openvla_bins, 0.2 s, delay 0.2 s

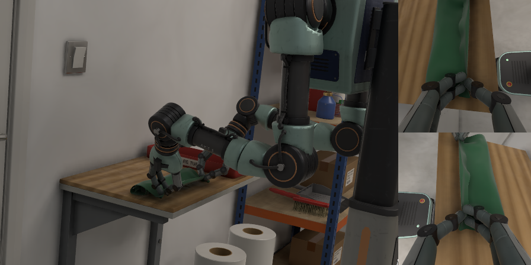R 17 122 1903, -56 79 -24, -80 -45 41, 0, tips 0 -8 145, 12 5 146, -12 7 146. L -88 146 1715, -6 73 68, 80 44 -40, 0, tips 0 8 145, 12 -6 147, -12 -5 147. Base. Camera 1355, 11 -98 -18

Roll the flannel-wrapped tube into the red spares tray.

128 128 128 128 128 128 28 128 128 128 128 127 128 128 128 128 128 128 128 128 128 128 27 128 129 128 128 129 128 128 128 128 128 128 128
